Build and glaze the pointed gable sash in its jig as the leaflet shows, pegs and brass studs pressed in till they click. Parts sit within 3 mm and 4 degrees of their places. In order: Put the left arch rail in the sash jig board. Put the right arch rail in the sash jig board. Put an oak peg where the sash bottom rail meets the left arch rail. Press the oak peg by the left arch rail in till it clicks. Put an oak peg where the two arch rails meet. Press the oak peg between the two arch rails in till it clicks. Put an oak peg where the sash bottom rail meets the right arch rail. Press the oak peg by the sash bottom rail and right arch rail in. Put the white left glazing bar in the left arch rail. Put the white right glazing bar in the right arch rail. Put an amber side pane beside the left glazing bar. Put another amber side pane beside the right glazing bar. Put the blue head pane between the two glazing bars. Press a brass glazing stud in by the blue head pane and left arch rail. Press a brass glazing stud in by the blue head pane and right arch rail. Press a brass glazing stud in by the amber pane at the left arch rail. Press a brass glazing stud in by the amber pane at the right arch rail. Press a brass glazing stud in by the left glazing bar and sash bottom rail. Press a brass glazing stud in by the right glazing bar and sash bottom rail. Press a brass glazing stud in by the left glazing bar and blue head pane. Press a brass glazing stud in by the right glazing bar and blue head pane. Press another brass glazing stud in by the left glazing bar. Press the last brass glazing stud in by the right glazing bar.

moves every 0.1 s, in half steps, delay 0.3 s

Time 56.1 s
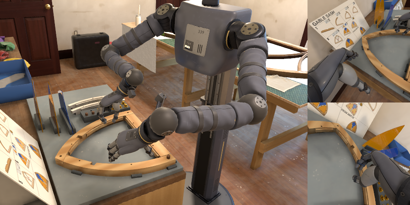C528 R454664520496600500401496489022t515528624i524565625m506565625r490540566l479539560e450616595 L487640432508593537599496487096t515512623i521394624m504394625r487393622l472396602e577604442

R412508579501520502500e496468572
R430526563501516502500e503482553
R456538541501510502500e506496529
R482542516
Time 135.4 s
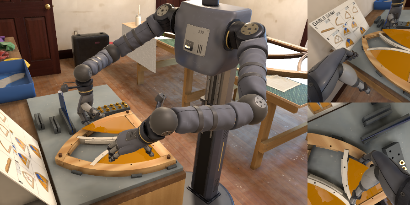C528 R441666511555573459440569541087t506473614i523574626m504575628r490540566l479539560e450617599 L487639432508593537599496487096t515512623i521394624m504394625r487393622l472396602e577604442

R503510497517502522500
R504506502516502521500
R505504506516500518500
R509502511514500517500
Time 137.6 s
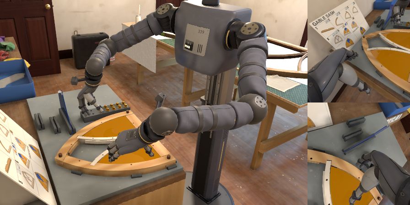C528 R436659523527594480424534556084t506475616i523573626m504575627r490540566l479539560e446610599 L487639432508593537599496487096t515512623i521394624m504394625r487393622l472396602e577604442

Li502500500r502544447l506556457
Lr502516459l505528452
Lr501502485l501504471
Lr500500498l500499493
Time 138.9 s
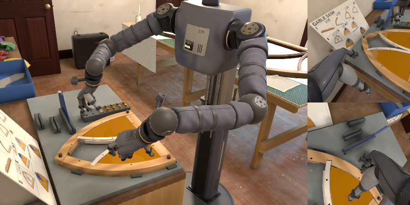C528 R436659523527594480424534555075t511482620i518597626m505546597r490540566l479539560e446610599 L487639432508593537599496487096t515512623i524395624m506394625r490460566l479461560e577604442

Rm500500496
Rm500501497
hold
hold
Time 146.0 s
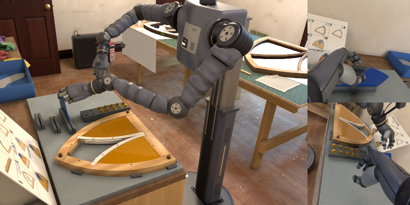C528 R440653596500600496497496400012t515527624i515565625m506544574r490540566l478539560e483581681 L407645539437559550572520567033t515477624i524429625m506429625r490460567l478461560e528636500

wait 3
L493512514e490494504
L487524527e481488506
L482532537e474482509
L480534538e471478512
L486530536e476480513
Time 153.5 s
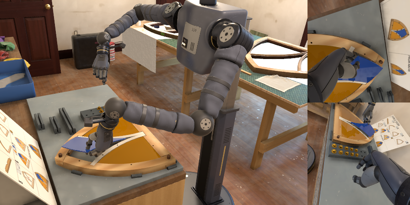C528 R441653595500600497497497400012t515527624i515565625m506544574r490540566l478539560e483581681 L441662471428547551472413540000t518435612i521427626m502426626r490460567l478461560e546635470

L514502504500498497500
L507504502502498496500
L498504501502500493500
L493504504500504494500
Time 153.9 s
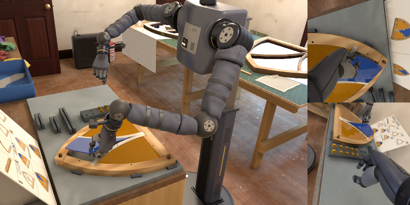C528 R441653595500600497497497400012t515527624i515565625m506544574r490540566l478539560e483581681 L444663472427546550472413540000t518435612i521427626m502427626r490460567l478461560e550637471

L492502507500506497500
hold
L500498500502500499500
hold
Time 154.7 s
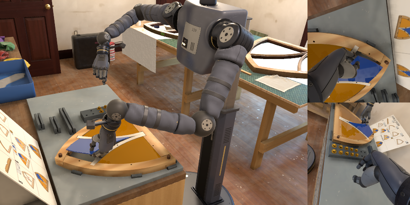C528 R441653595500600497497497400012t515527624i515565625m506544574r490540566l478539560e483581681 L444665473430549551469414540000t518435612i521427626m502427626r490460567l478461560e547636471

L502468499
L502468499
L500470500
L500476500
L500484500
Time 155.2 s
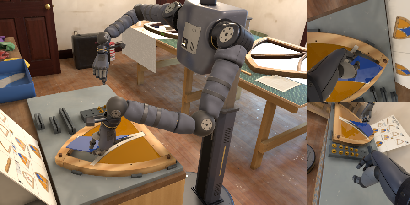C528 R441653596500600497497497400012t515527624i515565625m506544574r490540566l478539560e483581681 L444661473430549551469414540000t518435612i521427626m502427626r490460567l478461560e547635470

hold
hold
hold
L492508494497498505500
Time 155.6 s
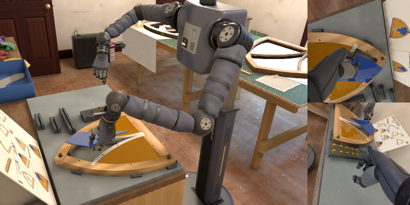C528 R441653596500600497497497400012t515527624i515565625m506544574r490540566l478539560e483581681 L444656473430549552469414540000t518435612i521427626m502427626r490460567l478461560e546634469

L485518492494496511500
L488524495495496510500
L495524497
L502524499500498503500
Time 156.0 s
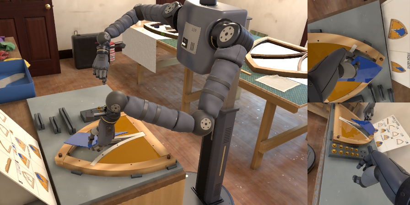C528 R441653596500600497497497400012t515527624i515565625m506544574r490540566l478539560e483581681 L443657472428548550470414541000t518435612i521427626m502427626r490460567l478461560e546634469

L507520502500498503500
L512510505
L515504505
L517502504500498500500e517504496
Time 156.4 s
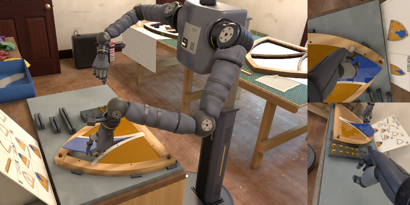C528 R441653595500600497497497400012t515527624i515565625m506544574r490540566l478539560e483581681 L442662472425546548473413542000t518435612i521427626m502427626r490460567l478461560e548636471

L514502504e513502494
L508506503500498494500
L500506503502500493500
L493502504500502494500
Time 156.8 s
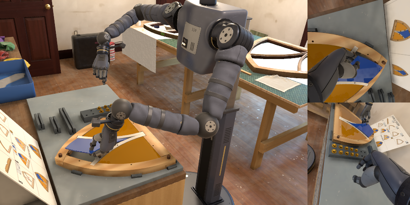C528 R441653596500600497497497400012t515527624i515565625m506544574r490540566l478539560e483581681 L444664472425546547473413542000t518435612i521427626m502427626r490460567l478461560e551638471

L492502507500504497500
L495500504
L500498500502502499500
L502498499502500499500
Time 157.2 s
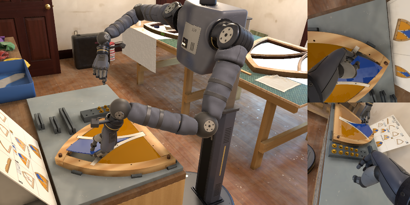C528 R441653595500600497497497400012t515527624i515565625m506544574r490540566l478539560e483581681 L444665473427549547470414542000t518435612i521427626m502427626r490460567l478461560e550637471

hold
hold
hold
Lt494524512i500501500m500501500
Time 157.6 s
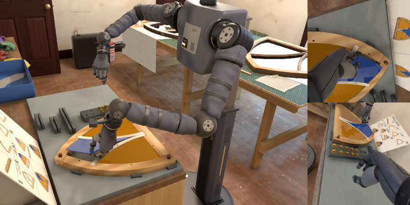C528 R441653595500600497497497400012t515527624i515565625m506544574r490540566l478539560e483581681 L444665473428549548470414542000t518435612i521427626m502427626r490460567l478461560e549637471

Lt495528511i500501500m500501500
Lt494530512i500499500
Lt493538507i500499500m500499500
Lt492541502
Lt493541498
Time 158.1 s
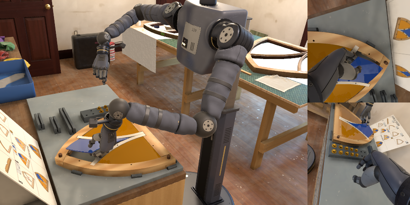C528 R441653595500600497497497400012t515527624i515565625m506544574r490540566l478539560e483581681 L444665473428549548470414542006t515449620i521428626m502427626r490460567l478461560e549637471

Lt494539491
Lt496529491
Lt498517493
Lt499506497
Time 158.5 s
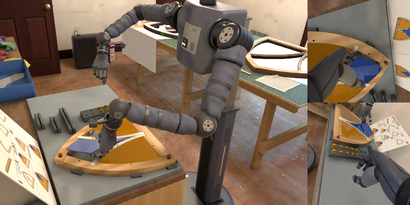C528 R441653596500600497497497400012t515527624i515565625m506544574r490540566l478539560e483581681 L444665473428549548470414542059t506501625i521427626m502426626r490460567l478461560e549637471

Lt499503498
Lt500501500
L500500500499500498500t500499501
L499500498496498495500t500499501
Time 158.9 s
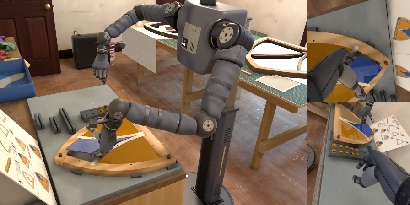C528 R441653596500600497497497400012t515527624i515565625m506544574r490540566l478539560e483581681 L444665473428549548470414542080t503522617i521427626m502426626r490460567l478461560e549637471

L500500497495498491500t500503498
L497500497493496482500t499505497
L496502498490496477500
L494504500489494475500t500501500
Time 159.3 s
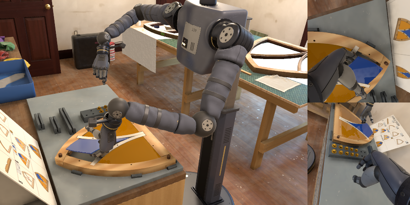C528 R441653595500600497497497400012t515527624i515565625m506544574r490540566l478539560e483581681 L444665473428551547468415543078t503520619i521427626m502426626r490460567l478461560e548637471

L496504501488494474500t500498501
L494504500488494474500
L496504498489494472500t500502499
L496504498489494472500
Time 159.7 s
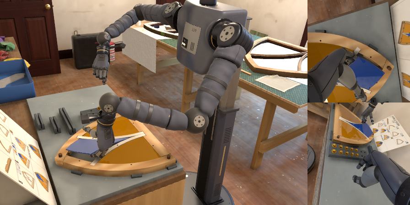C528 R441653595500600497497497400012t515527624i515565625m506544574r490540566l478539560e483581681 L443666472436566540453426547080t502522617i521427626m502426626r490460567l478461560e541633471

L496504498488494474500t500501500
L497506500489494475500
L498506501489496475500t500501499
L500504503489496475500t500504498
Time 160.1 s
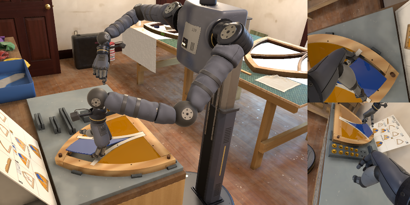C528 R441653595500600497497497400012t515527624i515565625m506544574r490540566l478539560e483581681 L443668472450580532437441550081t502523617i521427626m502426626r490460567l478461560e531628473

L501502504489494478500t500503498
L505500506491496481500t500500501
L511500509494498487500t500499500
L528500505496498493500t499500500
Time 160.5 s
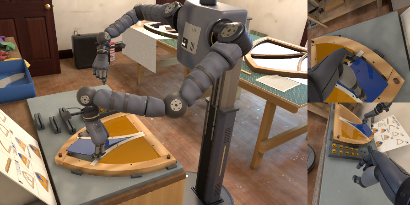C528 R441653595500600497497497400012t515527624i515565625m506544574r490540566l478539560e483581681 L443670472464590523426457552081t503523617i521427626m502426626r490460567l478461560e522622477

L543500497t499505498
L548494488t500501500e543524468
L542486485t500503498e539506453
L531472487t500505497e527478440
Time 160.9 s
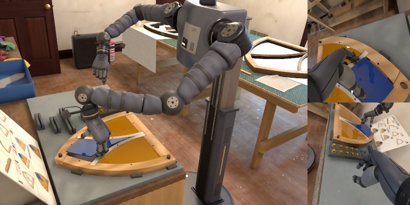C528 R440653596500600497497496400012t515527624i515565625m506544574r490540566l478539560e483581681 L448670473472594519422466552079t502521618i521427626m502426626r490460567l478461560e520621479

L518460490t500505497e512458437
L507456496t501503499e502452448
L503460500e497458463
L500474500e497474481
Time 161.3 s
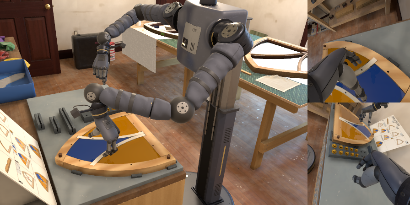C528 R441653595500600497497497400012t515527624i515565625m506544574r490540566l478539560e483581681 L455666470471594518422466552082t502524616i521427626m502426626r490460567l478461560e527622470

hold
hold
hold
B500500501
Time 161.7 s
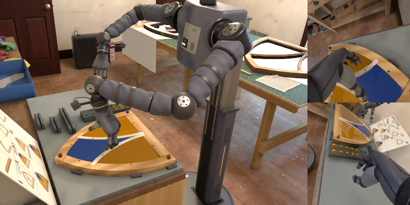C528 R441653596500600497497496400012t515527624i515565625m506544574r490540566l478539560e483581681 L456659470471594518422466552082t504524617i521427626m502426626r490460567l478461560e527614462

B500500510
B500500527
R500500497 L502500496 B500500545
B500500557
R502498493 B500500562
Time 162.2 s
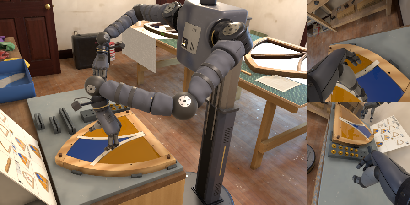C528 R440653593500600496499496400012t515527624i515565625m506544574r490540566l478539560e482581681 L458659468471594518421466551082t504524617i521427626m502426626r490460567l478461560e528614461

L503500497 B500500560
R500500500500498500500 B500500550
R500500503 B500500535
L497498505 B500500516
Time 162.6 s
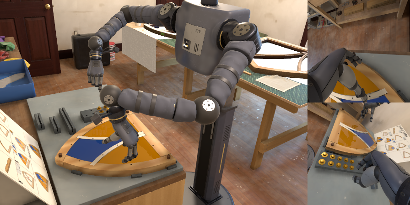C528 R438653571500600497516497401012t515527624i515565625m506544574r490540566l478539560e466581666 L477659450469594513413466536082t504524617i521427626m502426626r490460567l478461560e545614456

R500500506500502500500
L495500504
L498500501
hold
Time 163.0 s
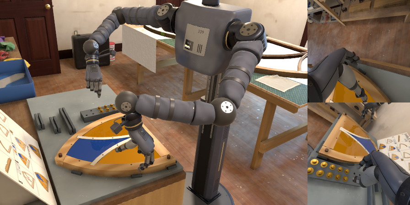C528 R439653559501600497525497403012t515527624i515565625m506544574r490540566l478539560e456581654 L488659443467594510411466529082t504524616i521427626m502426626r490460567l478461560e558614454

hold
hold
hold
hold
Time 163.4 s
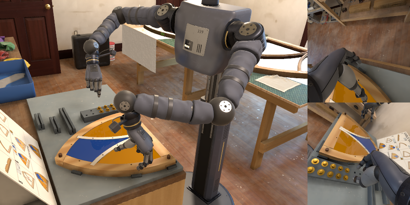C528 R439653560501600497524497403012t515527624i515565625m506544574r490540566l478539560e457581654 L487659443468594510411466529082t504524616i521427626m502426626r490460567l478461560e557614454

R500504500500492500500 L508490491
R500508500500482500500 L517478477e517480477
R500514500500468500500 L530466461e531464462
R500518503500458500500 L540456449e539456456
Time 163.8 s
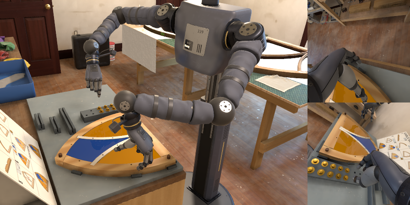C528 R439653560501600497525497403012t515527624i515565625m506544574r490540566l478539560e457581654 L487659443468594510411466529083t504525616i521427626m502426626r490460567l478461560e557614454

R498524504500450500500 L545448442e543452458
R498526504500444500500 L545446442e541452462
R497526503500440500500 L544448444e541454467
R497528503500442500500 L540452449e536460474
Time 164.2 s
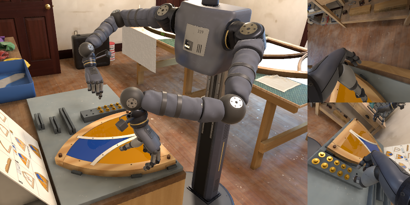C528 R438656561501600497544497410012t515527624i515565625m506544574r490540566l478539560e455585651 L493652436467594510411466529083t504525616i521427626m502426626r490460567l478461560e563607448

R498540501500456500500 L531462460e527468482
R500552503500470500500 L522476473e518476487
R500550503 L511488488
R500538500501496502500
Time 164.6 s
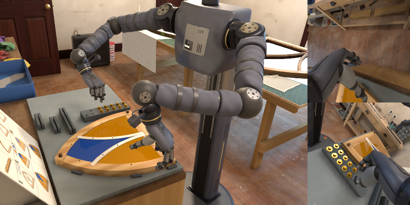C528 R438662561503600497580496440012t515527624i515565625m506544574r490540566l478539560e450592642 L503640423467594510411466529083t504525616i521427626m502426626r490460567l478461560e572598441

R500522500 L500498500
hold
hold
hold
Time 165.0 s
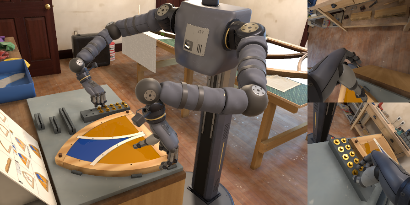C528 R438672562503600498585496448012t515527624i515565625m506544574r490540566l478539560e449597636 L505638420467594510411466529083t504525616i521427626m502426626r490460567l478461560e574595439

R502500499t500505500i500496500
hold
Rt500506500i500495500
R502502499t500506500i500495500
Rt500506500
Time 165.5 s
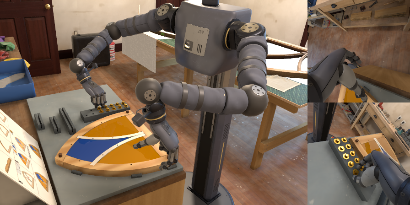C528 R438672562502600498585497448012t515528624i515565625m506544574r490540566l478539560e449598636 L505638420468594510411466529083t504525616i521427626m502426626r490460567l478461560e574594439

Rt501505499i501497499
Rt501511497i501492498m500500498r500500498l501500498
R502502499t501515495i502488496m500500497r500500497
R502498499l501500497
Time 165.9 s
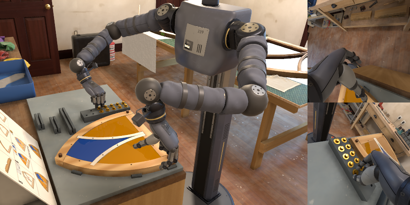C528 R438672562502600498585497447005t515531625i516559626m506544574r490540566l478539560e449598636 L505638420468594510411466529083t504525616i521427626m502426626r490460567l478461560e574594439

R501494502i502489496m500500497r500500497l501500497
R500486500m500500497r500500497
R500480500m500500497l501500498
R500478500t502511497m500500497r500500497l500500498
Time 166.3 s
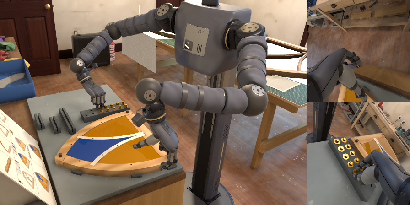C528 R438672561502600498585497448001t515535624i516557625m506544572r490540564l479539558e449598636 L505638420468594510411466529083t504525616i521427626m502426626r490460567l478461560e574595439

R500474500
R500468494m500500497r500501497l500500498
R500464484502504499500
R499472448500514500500m500500497r500501498l500501498
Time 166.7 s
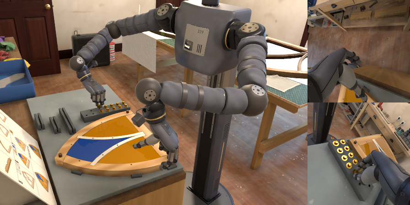C528 R438669561502600498585497447000t515535624i516557625m506544569r490540561l479539555e449596637 L505638420468594510411466529083t504525616i521427626m502426626r490460567l478461560e574594439

R498486409500526500500
R497496381500534500500m500501497r500501498e481522432
R497498365500538500500e480522419
R496498361500538500500l500501499e485524412
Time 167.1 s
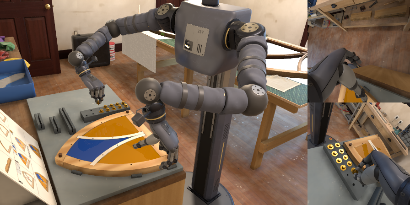C528 R438662557502600498583497444001t515535624i516557625m507544566r490541558l479539553e448595636 L505638420468594510411466529083t504525616i521427626m502426626r490460567l478461560e574594439

R498500361498538501500r499502499e489522409
R498500361498540501500e492516406
R497500362498540501500e497512399
R496498361498540501500e503508397
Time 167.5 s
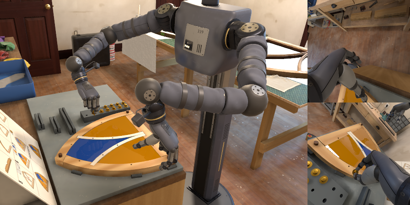C528 R437661529503600498565497424001t515535624i516557625m507545563r490542556l478540551e444601619 L505638420468594510411466529083t504525616i521427626m502426626r490460567l478461560e574594439

R497500359498540501500e511502390 L500500500
R497500359498540501500
R495500364500538503500
R497508378498534504500
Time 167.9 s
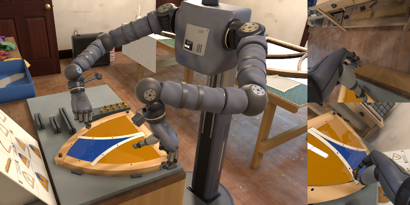C528 R436661504502600498544497410001t515535624i516557625m507545563r490543556l478541551e443603597 L505638420468594510411466529083t504525616i521427626m502426626r490460567l478461560e574594439

R497516399498530504500
R497528439500520503500
R497534476
R499526498498502501500
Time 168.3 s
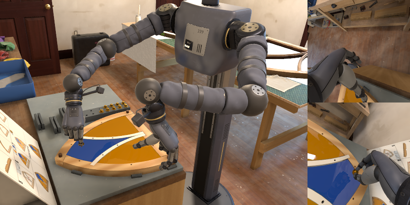C528 R435662471501600497515497401001t515535624i516557625m507545563r490543556l478541551e449603572 L505638420468594510411466529083t504525616i521427626m502426626r490460567l478461560e574594439

hold
hold
R498500501
hold
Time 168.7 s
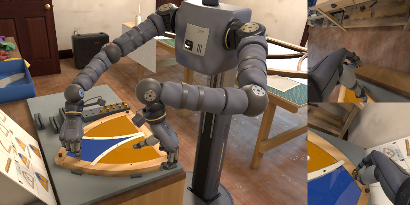C528 R435667463501600497506497400001t515535624i516557625m507545563r490543556l478541551e455604562 L505638420468594510411466529083t503525616i521427626m502426626r490460567l478461560e574594439

R500502500
R500504500
R501508502
R500510500
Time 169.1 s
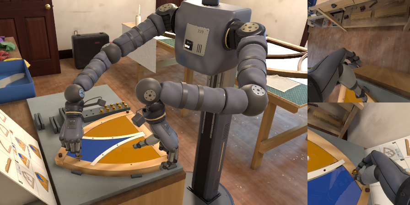C528 R435668463500600497506497400001t515535624i516557625m507545563r490543556l478541551e455604563 L505638420468594510411466529083t503525616i521427626m502426626r490460567l478461560e574594439

R500512500
R502510499
hold
R500502500
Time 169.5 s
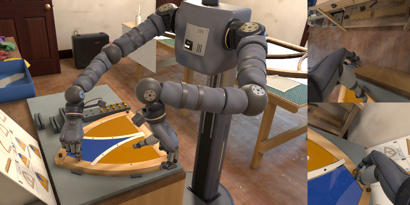C528 R435669463500600497506497400001t515535624i516557625m507545563r490543556l478541551e455605562 L505638420468594510411466529083t503525616i521427626m502426626r490460567l478461560e574594439

hold
hold
R501506502t502509497i501490496l500501500
R501512502t502508498i501491497
